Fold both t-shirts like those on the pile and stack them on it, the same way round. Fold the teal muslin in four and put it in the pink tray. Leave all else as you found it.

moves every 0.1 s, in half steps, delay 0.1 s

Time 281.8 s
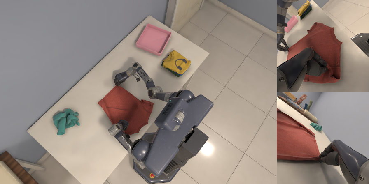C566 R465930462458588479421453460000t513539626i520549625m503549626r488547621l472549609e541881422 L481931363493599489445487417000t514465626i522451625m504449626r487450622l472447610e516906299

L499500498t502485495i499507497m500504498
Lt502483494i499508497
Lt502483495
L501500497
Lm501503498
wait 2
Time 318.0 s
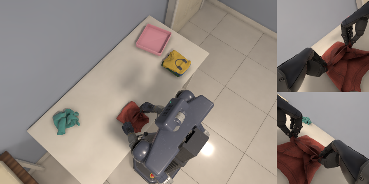C566 R517921396459591504417461540000t516537625i521552626m504548625r488547621l472549610e620878338 L492922368494591540544539419001t515466625i521450625m503449626r488453621l473451609e551883264

R506514495 L506514495
R502504499
hold
hold
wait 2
R498500501
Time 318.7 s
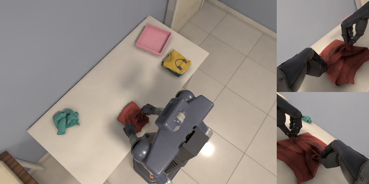C566 R519925395458591505418460541000t516537625i521552626m504548625r488547621l472549610e624876340 L494925366493591541544540419001t515465625i521450625m503449626r488453621l473451609e550881260

hold
R498500501
hold
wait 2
R505500496 L504502498
R509502491 L506502495
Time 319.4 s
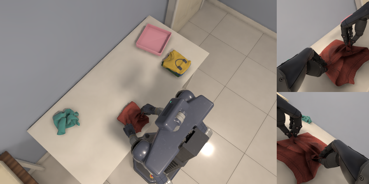C566 R518925395458591505418460541000t516537625i521552626m504548625r488547621l472549610e624877340 L494925366493591541544540419001t515465625i521450625m503449626r488453621l473451609e550881260

R515504486499500498500 L510502493499500498500
R519504484 L512502492
R518502482498500496500 L514504491497500499500
R518504482 L514504491497500499500
R515504486 L509502491497500499500
